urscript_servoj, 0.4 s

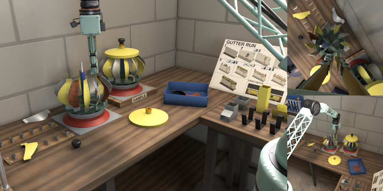R joints 7 51 72 1 59 122, 965 -112 1000, -2 2 -100, 77 -64 -3, 14. Torso joints 149. Base. Camera -42 624 1371, 64 -67 -38, -73 -69 -1
servoj([0.1259, 0.8840, 1.2577, 0.0207, 1.0259, 2.1293])
rq_move(235)
set_torso([0.149])
set_base([0.000, 0.000, 0.0000])

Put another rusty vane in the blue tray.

servoj([0.1250, 0.8686, 1.2519, 0.0203, 1.0468, 2.1135])
